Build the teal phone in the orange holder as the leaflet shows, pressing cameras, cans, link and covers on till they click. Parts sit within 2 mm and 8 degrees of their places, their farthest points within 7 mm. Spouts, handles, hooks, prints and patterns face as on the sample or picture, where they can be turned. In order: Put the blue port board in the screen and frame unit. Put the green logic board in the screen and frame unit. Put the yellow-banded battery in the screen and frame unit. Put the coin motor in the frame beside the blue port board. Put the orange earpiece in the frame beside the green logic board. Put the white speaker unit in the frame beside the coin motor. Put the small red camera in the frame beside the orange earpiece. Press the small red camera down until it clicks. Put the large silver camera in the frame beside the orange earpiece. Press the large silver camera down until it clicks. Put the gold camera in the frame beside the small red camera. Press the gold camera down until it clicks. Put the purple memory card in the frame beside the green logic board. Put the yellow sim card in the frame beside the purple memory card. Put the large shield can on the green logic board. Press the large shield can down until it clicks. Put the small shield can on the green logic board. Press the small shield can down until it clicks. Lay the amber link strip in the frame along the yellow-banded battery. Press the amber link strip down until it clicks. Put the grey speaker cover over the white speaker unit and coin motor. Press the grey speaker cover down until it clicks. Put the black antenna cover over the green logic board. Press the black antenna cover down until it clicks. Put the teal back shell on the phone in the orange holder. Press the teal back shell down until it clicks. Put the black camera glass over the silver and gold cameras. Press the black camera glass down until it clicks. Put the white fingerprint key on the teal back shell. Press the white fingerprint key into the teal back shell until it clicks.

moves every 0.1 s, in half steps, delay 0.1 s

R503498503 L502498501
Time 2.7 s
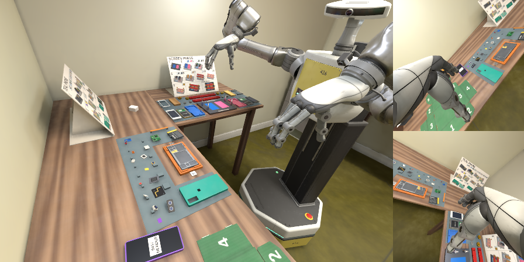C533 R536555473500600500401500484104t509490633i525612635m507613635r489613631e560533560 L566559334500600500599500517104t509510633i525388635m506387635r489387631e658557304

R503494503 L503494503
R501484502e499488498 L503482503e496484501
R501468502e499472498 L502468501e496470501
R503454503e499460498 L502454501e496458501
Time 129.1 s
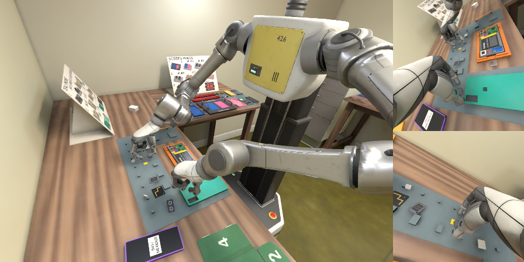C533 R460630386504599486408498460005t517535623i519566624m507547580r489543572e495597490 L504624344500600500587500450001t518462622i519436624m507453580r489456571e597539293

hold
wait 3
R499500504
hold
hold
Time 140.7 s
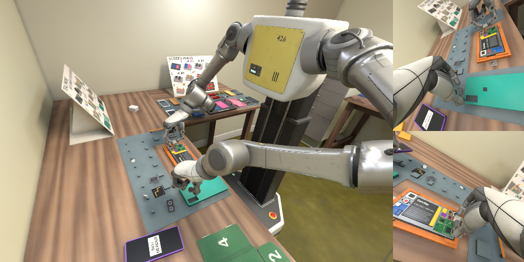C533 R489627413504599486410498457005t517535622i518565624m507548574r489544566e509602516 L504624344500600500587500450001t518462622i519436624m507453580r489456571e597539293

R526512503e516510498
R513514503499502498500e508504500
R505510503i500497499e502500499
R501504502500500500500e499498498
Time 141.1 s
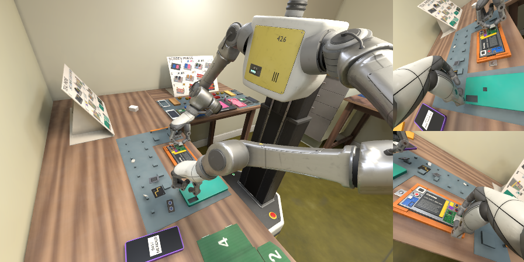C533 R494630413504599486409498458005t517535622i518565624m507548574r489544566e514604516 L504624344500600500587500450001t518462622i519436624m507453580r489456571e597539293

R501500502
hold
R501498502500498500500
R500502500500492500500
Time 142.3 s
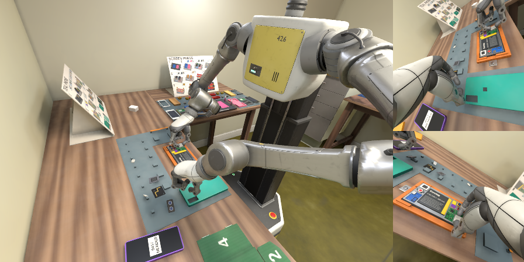C533 R494632413505599487413498451005t517535622i518565624m507548574r489544566e512603518 L504624344500600500587500450001t518462622i519436624m507453580r489456571e597539293

R499500502
hold
hold
Ri500498499
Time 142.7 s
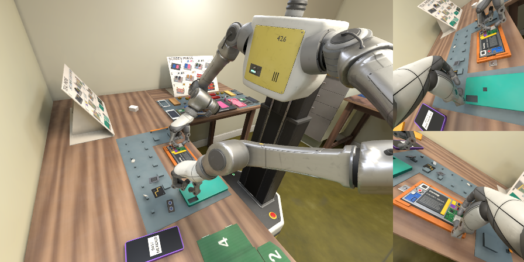C533 R493632413505599487413498451005t517535622i518565624m507548574r489544566e512602519 L504624344500600500587500450001t518462622i519436624m507453580r489456571e597539293

Rt500501500i500499500
R501498502t500499500i500501500
hold
Rt500498500i500502500
Ri500503500m500500502r500499502
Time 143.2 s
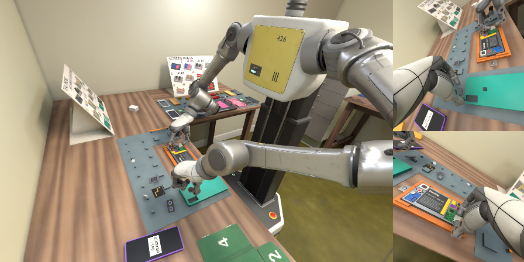C533 R493632413505599487413498451005t517535622i518565624m507548574r489544566e512602519 L504624344500600500587500450001t518462622i519436624m507453580r489456571e597539293

Rr500499504
R501494502m500499505r500499504
R501488502r500500503
R501482502m500500503r500500502
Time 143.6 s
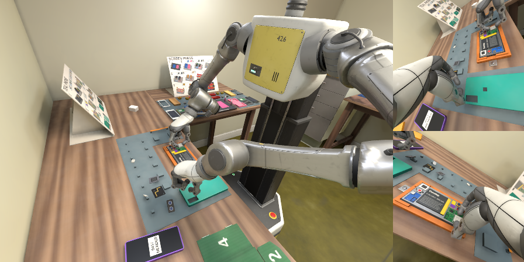C533 R493632413505599487413499451008t517533622i518568624m507547576r489543569e512602519 L504624344500600500587500450001t518462622i519436624m507453580r489456571e597539293

R502480501m500500502
R502486501
hold
hold
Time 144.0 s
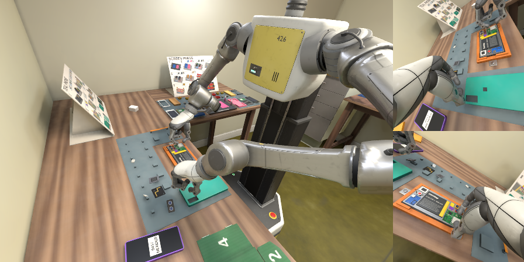C533 R493628413505599487413498451008t517533622i518569624m507547580r489543571e511602518 L504624344500600500587500450001t518462622i519436624m507453580r489456571e597539293

R499502502t500502500i500498500
R499504504t501505500i500494500
R500506506t501505500
R499506504501500498500t501505500i501494500
R499506504t501505500i501494500
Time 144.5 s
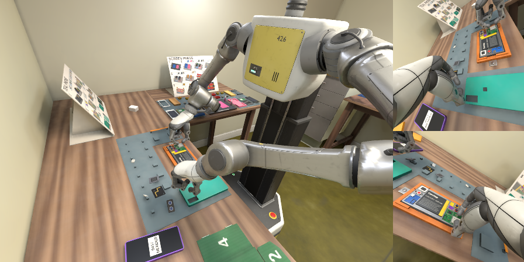C533 R493629414506599487413499451002t517537622i518564624m507547580r489543571e512602519 L504624344500600500587500450001t518462622i519436624m507453580r489456571e597539293

R499504504t501505500i501494500
R499506504t501505500i501494499
R501506502t500502500i500498499
R502508501t500503499i500496498m500500499
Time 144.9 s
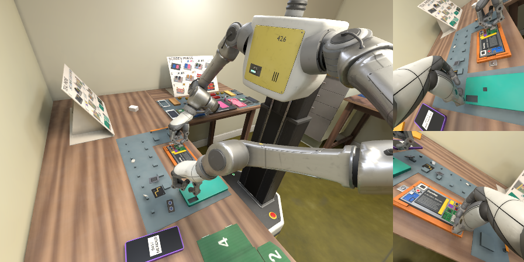C533 R493631414507599488413500451000t518543622i520558624m507547580r489543571e512602519 L504624344500600500587500450001t518462622i519436624m507453580r489456571e597539293

R502508501t501507497i501493496m500500497r500500497
R502510501t501510496i502490495m500500496
R503512503t501510496r500500497
R503514503t501509497m500500497r500500497
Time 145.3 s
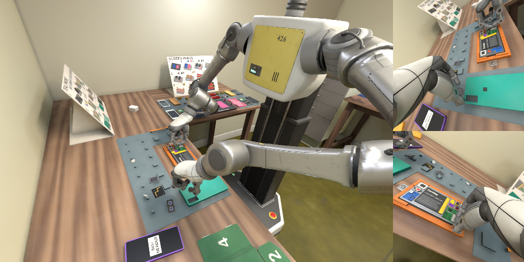C533 R493632414506599487413500451000t519544622i520556623m507547578r489543569e512602520 L504624344500600500587500450001t518462622i519436624m507453580r489456571e597539293

R503516503t501509497m500500497r500500497
Rt501509497m500500497r500500497
Rt501509497m500500497r500501497
Rt501509498m500500497r500501497
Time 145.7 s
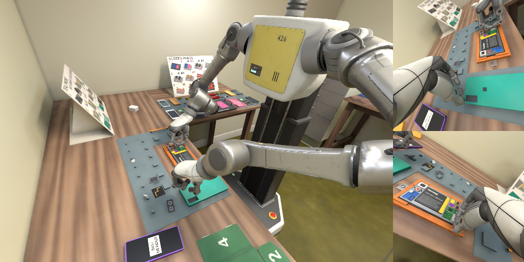C533 R493632414506599487413499451000t519545621i521555622m507547574r489543565e513602520 L504624344500600500587500450001t518462622i519436624m507453580r489456571e597539293

Rt501509498m500500497r500501497
R503512503t501508498e494496502
R501496502t500504499i500497499m500500501r500500501
R500478500502498499500t499495501i499506501m500500506r500499506
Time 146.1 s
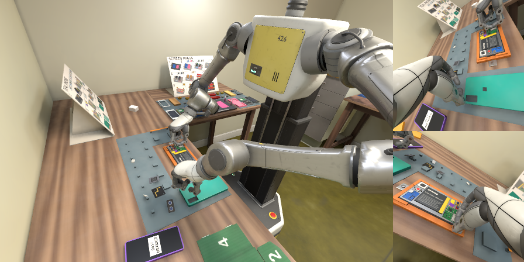C533 R493632414506599487413499451000t519545621i521555622m507547570r489545562e512602520 L504624344500600500587500450001t518462622i519436624m507453580r489456571e597539293

R493464496500490500500t498490501i498512501m500500507r500500508
R480460489498478501500t498490501i498511501m500500503r500499506
R454472476500466500500t499493500m500500502r500500504
R429486462500456500500m500500502
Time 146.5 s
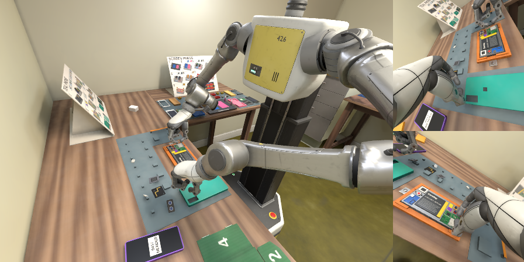C533 R492628414507599488415500447001t518538622i519564623m507547576r489544568e507599519 L504624344500600500587500450001t518462622i519436624m507453580r489456571e597539293

R410496453500450500500
R404498448498446501500m500500502r500500501e401416480
R402496446498444501500m500501502
R402496446498444499500
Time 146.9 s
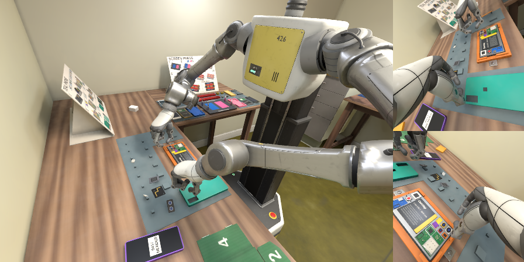C533 R474626404511599492440500420007t517534622i518568624m507546578r489544571e488585516 L504624344500600500587500450001t518462622i519436624m507453580r489456571e597539293

R402496446496446499500
R404496448496448501500
R420500458496456501500
R441506469498466501500
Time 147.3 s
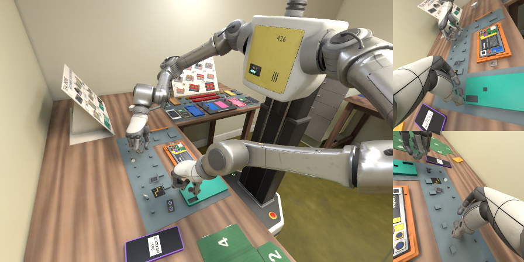C533 R457626394514599496471500404008t517534622i518568624m507547580r489544571e471567505 L504624344500600500587500450001t518462622i519436624m507453580r489456571e597539293

R468516482498476501500
R488518493498484501500
R498514501498492501500
hold
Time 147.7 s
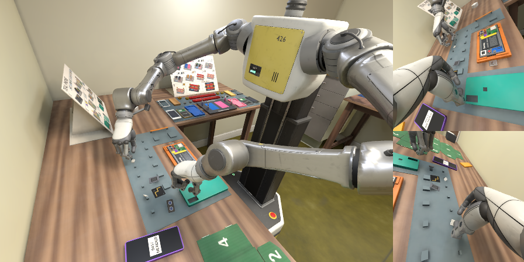C533 R446629388514599498495499400008t517534622i518568624m507547580r489544571e467561495 L504624344500600500587500450001t518462622i519436624m507453580r489456571e597539293

hold
hold
R504512501
R507524502
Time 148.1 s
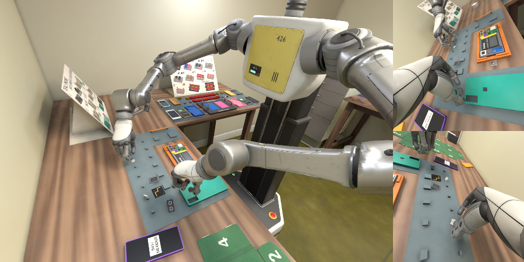C533 R446630388514599498496498400008t517534622i518568624m507547580r489544571e467561495 L504624344500600500587500450001t518462622i519436624m507453580r489456571e597539293

R507526502
R502520501501502502500
R502514501
R504510501
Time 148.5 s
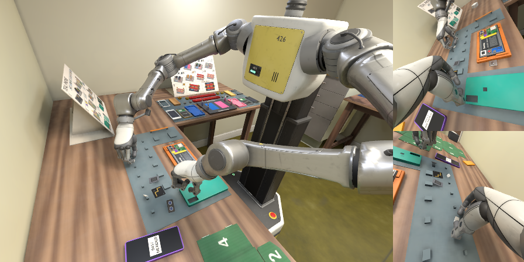C533 R447635388514599498496498400008t517534622i518568624m507547580r489544571e468564494 L504624344500600500587500450001t518462622i519436624m507453580r489456571e597539293

hold
hold
hold
Rt500503500i500496500
Rt501504500i501495500
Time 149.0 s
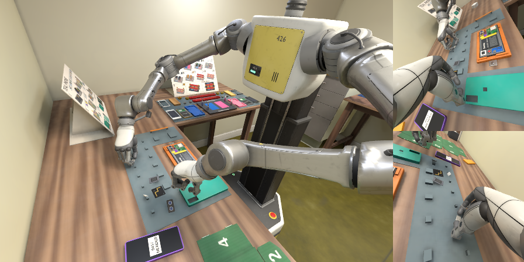C533 R447636388514599498496498400008t517534622i518568624m507547580r489544571e469565494 L504624344500600500587500450001t518462622i519436624m507453580r489456571e597539293

Ri501494500
Rt501504501i501494500
Rt500501500i500498499
Rt500503499i500497498m500500498r500500497
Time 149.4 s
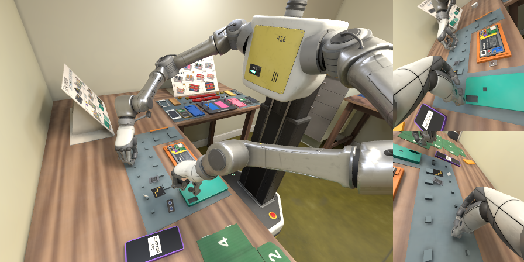C533 R447636388514599498496498400003t517536623i519564625m507547580r489544571e469565494 L504624344500600500587500450001t518462622i519436624m507453580r489456571e597539293

Rm500500496
Rt501505498i501496498r500500497
Rm500500497r500500497
hold
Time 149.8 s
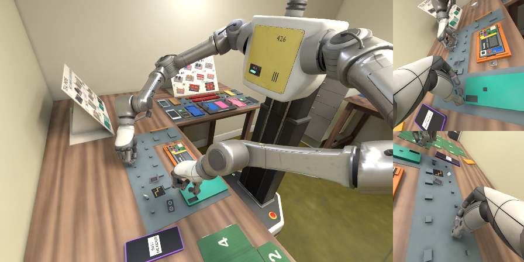C533 R447636388514599498496498400003t517536623i519564624m507547577r489544569e469565494 L504624344500600500587500450001t518462622i519436624m507453580r489456571e597539293

hold
R502492501m500500498r500501499
R502482501500498500500
R505466503500494500500
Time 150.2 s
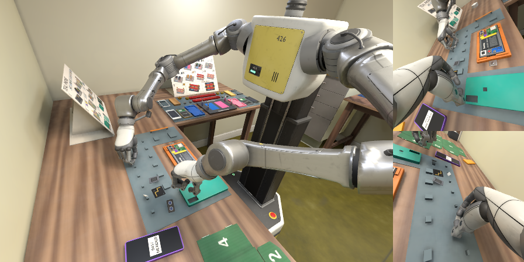C533 R447636388514599498496498400003t517536623i519564624m507547575r489544566e469565494 L504624344500600500587500450001t518462622i519436624m507453580r489456571e597539293

R514456506500490500500
R543462519500484500500
R574476533500478500500
R597490541499474498500
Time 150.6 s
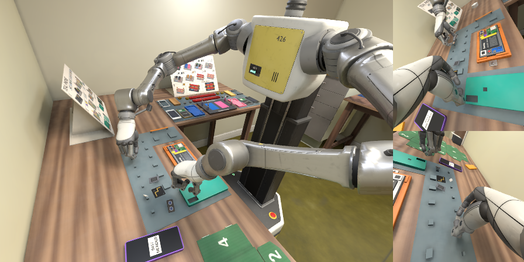C533 R451629389513599499503498400003t517536622i519564624m507547573r489545566e467561497 L504624344500600500587500450001t518462622i519436624m507453580r489456571e597539293

R604496544499474498500
R608500545501474498500e506498536
R607500543501472498500
R601500540499474498500
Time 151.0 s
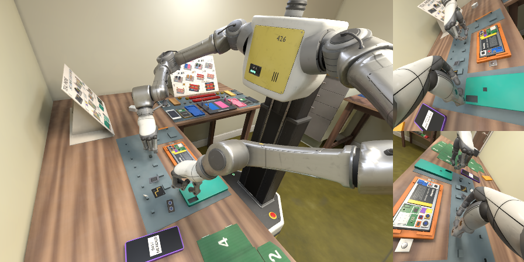C533 R471627398513599501521498402003t517536622i519564624m507547573r489545566e469561507 L504624344500600500587500450001t518462622i519436624m507453580r489456571e597539293

R592500539499476498500
R573504531501480498500
R550508521502486499500
R526512511500492500500
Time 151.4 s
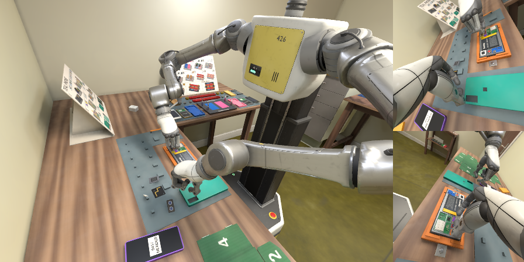C533 R490628406513599503537498407003t517536622i519564624m507547573r489545566e470562512 L504624344500600500587500450001t518462622i519436624m507453580r489456571e597539293

R512514505499494498500
R504510501
hold
hold
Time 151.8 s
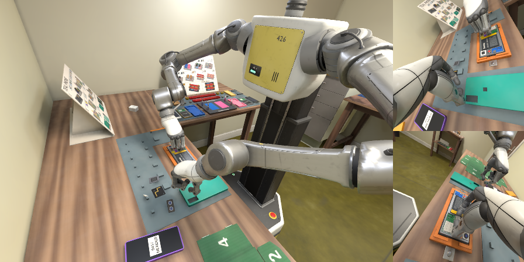C533 R493630407514599504541498409003t517536622i519564624m507547573r489545566e471563512 L504624344500600500587500450001t518462622i519436624m507453580r489456571e597539293

hold
R501500502500504500500
R501504502500508500500
R502506501
R502504499
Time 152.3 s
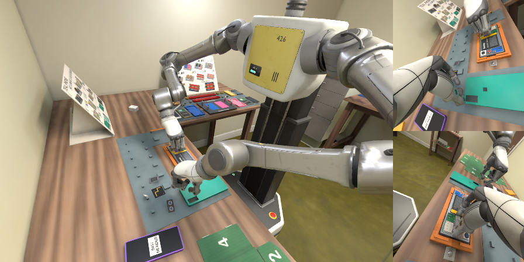C533 R493631407514599504539498408003t517536622i519564624m507547573r489545566e472564513 L504624344500600500587500450001t518462622i519436624m507453580r489456571e597539293

hold
hold
hold
Rt501503499i500498499
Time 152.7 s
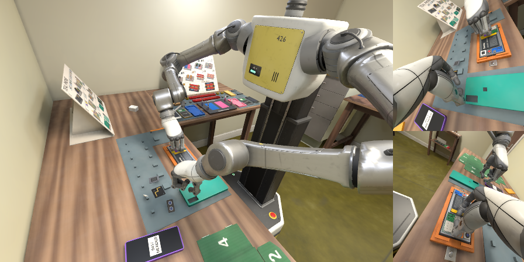C533 R493632407514599504538498408003t517536622i519564624m507547573r489545566e472565513 L504624344500600500587500450001t518462622i519436624m507453580r489456571e597539293

Rt500499500i500499500
Ri500501500
hold
Rt500498500i500503500m500500501r500500501
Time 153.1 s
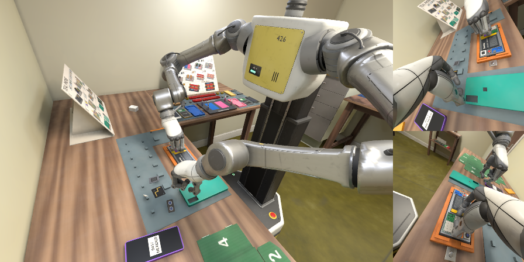C533 R493632407514599504538498408004t517536622i519564624m507547573r489545566e472565513 L504624344500600500587500450001t518462622i519436624m507453580r489456571e597539293

Rt500499500i499503500m500500504r500499503
Ri499502500m500500505r500499504
Rm500500505r500499504
R501496502m499500502
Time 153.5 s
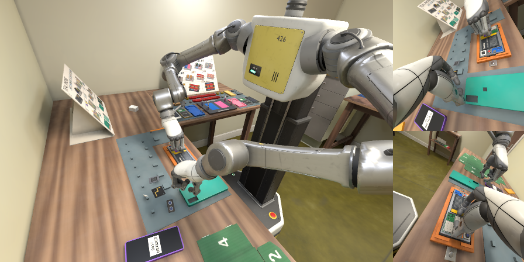C533 R493632407514599504538498408006t517535622i518567624m507547578r489544569e472565513 L504624344500600500587500450001t518462622i519436624m507453580r489456571e597539293

R501490502
R502484501m500500501
R502482501m500500501
R501484502
